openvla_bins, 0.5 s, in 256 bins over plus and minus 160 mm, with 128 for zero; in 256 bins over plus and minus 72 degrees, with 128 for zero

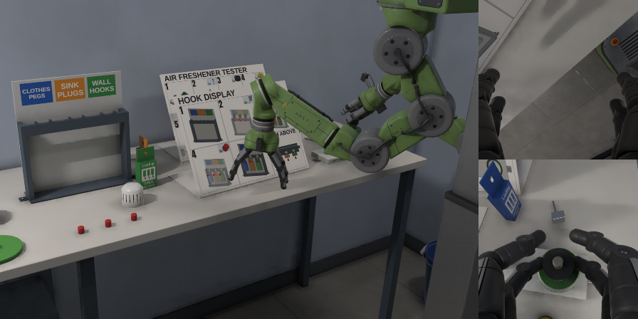R 389 -153 1894, -50 43 75, 74 -23 63, 26, tips 18 -21 146, 18 21 147, -18 23 147, -18 -24 147. L 54 51 1527, -7 90 43, 97 15 -17, 126, tips 18 74 147, 18 -74 147, -18 -74 147, -18 74 147. Base. Camera 691, 3 -93 -37

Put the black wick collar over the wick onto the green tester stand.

128 128 128 128 128 128 109 128 115 128 128 142 128 128 141 131 128 115 131 128 128 128 128 128 128 255 128 128 128 128 128 128 128 128 128 128 128 128 128 128 128
